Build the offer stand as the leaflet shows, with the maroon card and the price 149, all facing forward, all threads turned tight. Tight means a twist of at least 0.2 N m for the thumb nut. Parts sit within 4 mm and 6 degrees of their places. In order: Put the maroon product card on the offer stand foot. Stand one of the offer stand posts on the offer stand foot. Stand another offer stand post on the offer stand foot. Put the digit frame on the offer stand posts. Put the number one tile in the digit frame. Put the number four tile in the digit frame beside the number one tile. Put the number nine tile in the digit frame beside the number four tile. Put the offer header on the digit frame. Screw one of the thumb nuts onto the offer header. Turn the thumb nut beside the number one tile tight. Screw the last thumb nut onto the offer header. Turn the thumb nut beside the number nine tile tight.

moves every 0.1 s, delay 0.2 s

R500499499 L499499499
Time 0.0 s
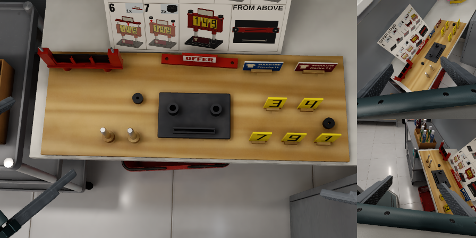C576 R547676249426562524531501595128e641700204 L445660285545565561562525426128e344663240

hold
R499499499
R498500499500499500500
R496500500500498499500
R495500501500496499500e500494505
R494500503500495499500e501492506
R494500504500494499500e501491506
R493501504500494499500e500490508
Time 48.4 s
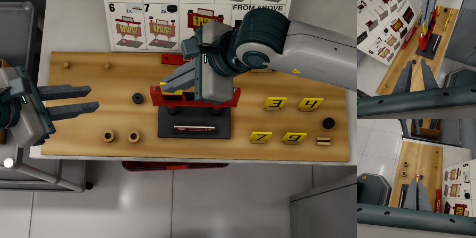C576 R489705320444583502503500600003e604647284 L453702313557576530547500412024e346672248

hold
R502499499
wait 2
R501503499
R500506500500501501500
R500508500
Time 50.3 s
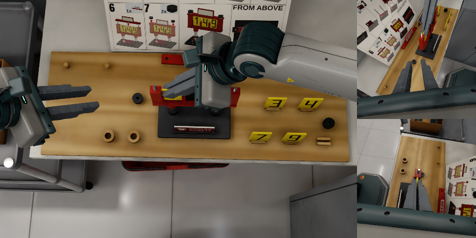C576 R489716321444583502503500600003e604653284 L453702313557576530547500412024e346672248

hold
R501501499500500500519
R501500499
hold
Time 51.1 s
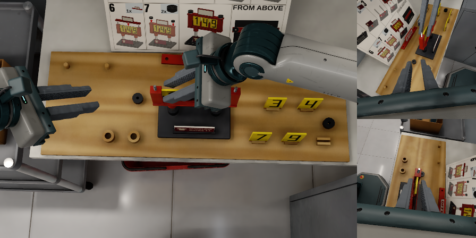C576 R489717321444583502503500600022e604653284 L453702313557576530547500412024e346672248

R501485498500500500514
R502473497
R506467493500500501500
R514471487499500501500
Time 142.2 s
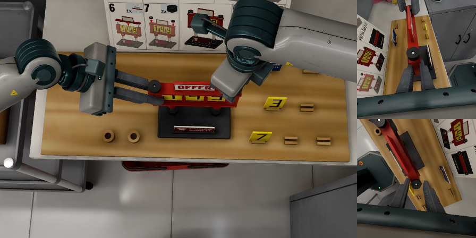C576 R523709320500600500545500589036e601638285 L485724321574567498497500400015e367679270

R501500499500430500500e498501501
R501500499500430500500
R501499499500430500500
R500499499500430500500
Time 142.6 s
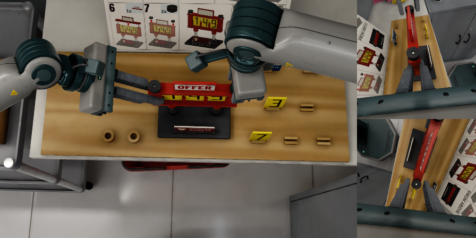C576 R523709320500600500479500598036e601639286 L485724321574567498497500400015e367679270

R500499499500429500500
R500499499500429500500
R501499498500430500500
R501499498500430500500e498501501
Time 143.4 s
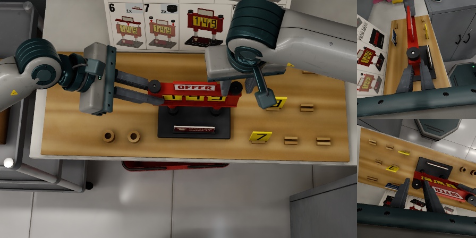C576 R523709319500600500402500480036e601640285 L485724321574567498497500400015e367679270

R501499499500472500500
hold
R501500498500496500464
hold
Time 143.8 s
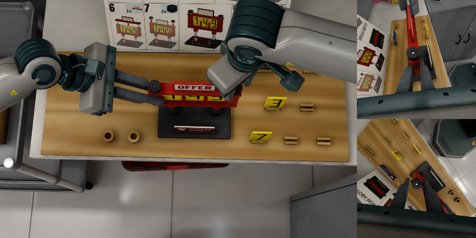C576 R523709320500600500424500435036e601641286 L485724321574567498497500400015e367679270

hold
hold
R500499499500504500500
R501500499500522500500
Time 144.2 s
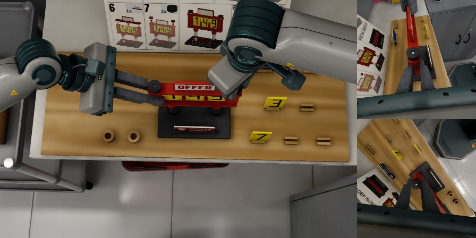C576 R523709319500600500426500433023e601641285 L485724321574567498497500400015e367679270

R501500499500543500500e498499501
R501500499500559500500
R501500499500567500500
R501500499500570500500
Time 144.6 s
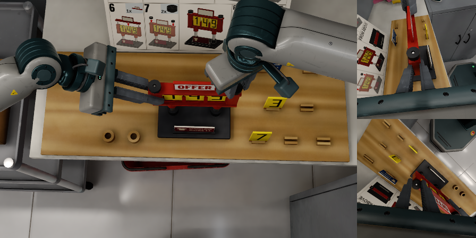C576 R523709319500600500407500464023e601641285 L485724321574567498497500400015e368679270

R501500499500571500500e497497501
R501500499500571500500
R500500499500571500500
R500500499500571500500
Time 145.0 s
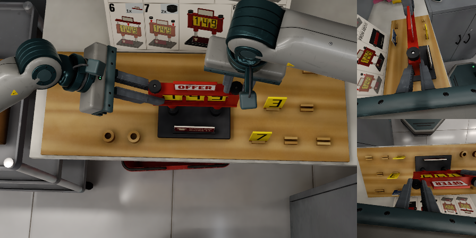C576 R523709319500600500405500531023e601640285 L485724321574567498497500400015e368679270

R501500499500571500500
R501500499500571500500
R501500499500571500500
R501500499500571500500
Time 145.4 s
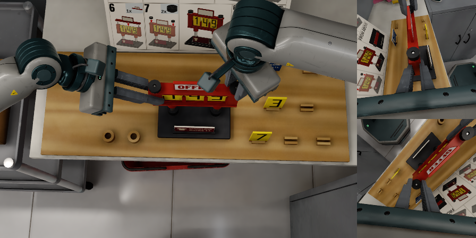C576 R523709319500600500455500589023e601640285 L485724321574567498497500400015e367679270

R501500499500571500500e498497501
R501500499500570500500
R501500499500570500500
R501500499500571500500
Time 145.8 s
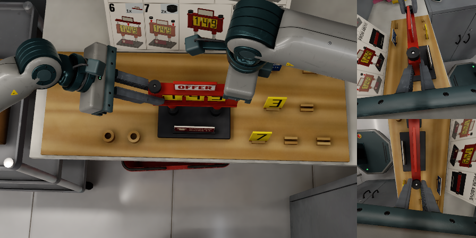C576 R523709320500600500540500592023e601639285 L485724321574567498497500400015e368679270

R501500499500571500500
R501500499500571500500
R501500498500571500500e497496501
R501500498500571500500
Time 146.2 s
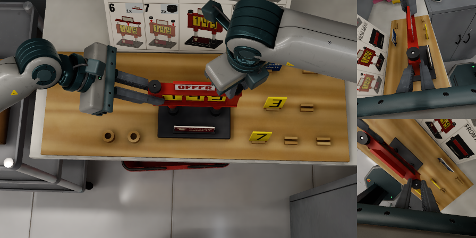C576 R523709320500600500593500536023e601638285 L485724321574567498497500400015e368679270

R501500498500571500500
R501500499500571500500
R501500499500568500500
R501500499500550500500
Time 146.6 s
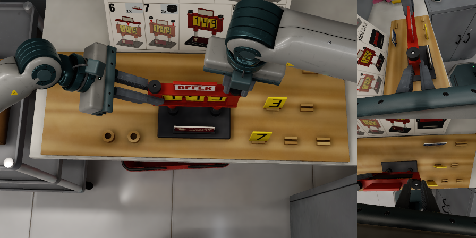C576 R523709319500600500595500469023e601637285 L485724321574567497497500400015e368679270

hold
hold
hold
hold
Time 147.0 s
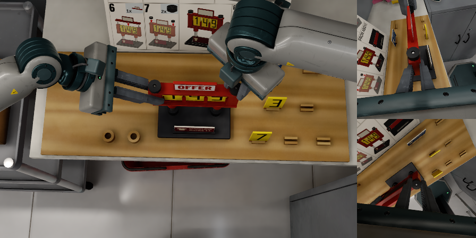C576 R523709319500600500568500427023e601637285 L485724321574567497496500400015e368679271

hold
R500499500500501500513
R500499500500500500500 L501499499500499500521
R500499499
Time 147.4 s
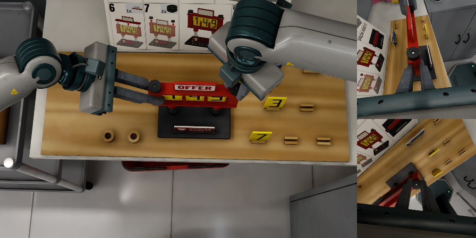C576 R523709319500600500567500426023e601637285 L485724321574567497496500400015e368679271

hold
hold
hold
hold
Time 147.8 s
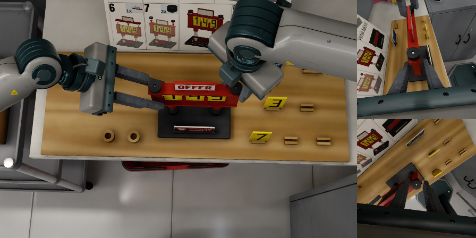C576 R523709319500600500567500426036e601637285 L485724321574567498497500400036e368679270

R501491498505499500500 L488489499
R503483497508497499500 L476478499
R507479493510491497500 L465467500
R511479488508485495500 L460462499
R514482484507480494500 L458460499
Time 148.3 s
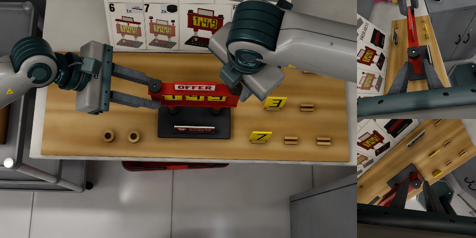C576 R524706319501600505569503427036e603634284 L481720321574567498497500400036e363676268

R516486483506477494500 L458461500
R517490483507477494500e515489490 L462464500e482480487
R517493483507477494500e517491489 L467469500e485481489
R517496481507477495500e518494488 L478478499
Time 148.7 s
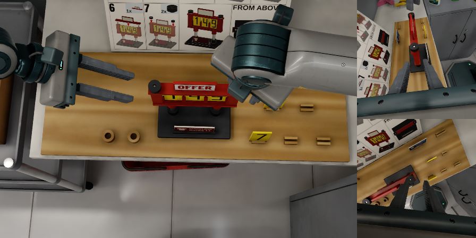C576 R528701315505599514583504444036e607630281 L467708321574567498497500400036e356669263

R517498481507476495500
R518501480508476496500
R518503480508476496500
R518504479508477497500
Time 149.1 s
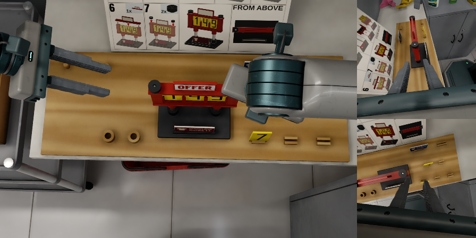C576 R533700309506597524595502468036e613628277 L460701321574567498497500400036e353666260

R517504478508478498500
R515504480507480498500
R513504483506483499500
R509503488504489499500
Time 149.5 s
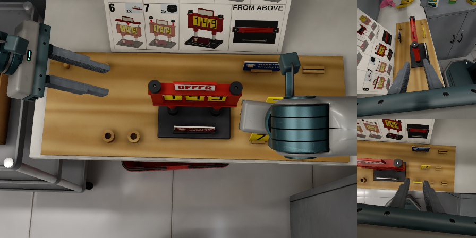C576 R538701304502595532600501490036e620630272 L460701322574567498497500400036e353666260

hold
hold
hold
R500499499
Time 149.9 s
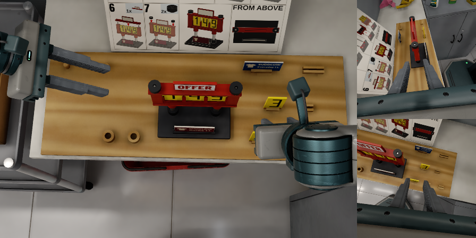C576 R541702300498593538600500505036e626632267 L460701321574567498497500400036e353666260

hold
hold
hold
hold
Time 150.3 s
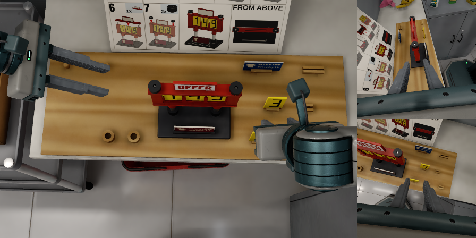C576 R541702300498593538600500506036e626632267 L460701322574567498497500400036e353666261

hold
hold
hold
hold
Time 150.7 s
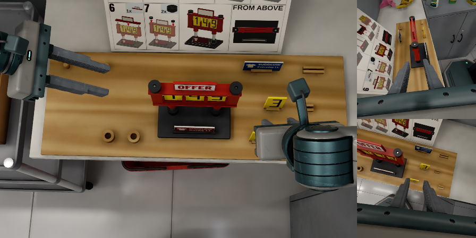C576 R541702300498593538600500506036e626632267 L460701322574567498497500400036e353666261

hold
hold
hold
hold
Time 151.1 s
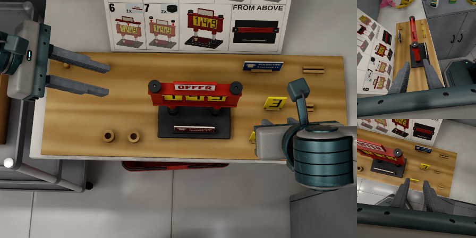C576 R541702300498593538600500506036e626632267 L460701322574567498497500400036e353666261

done
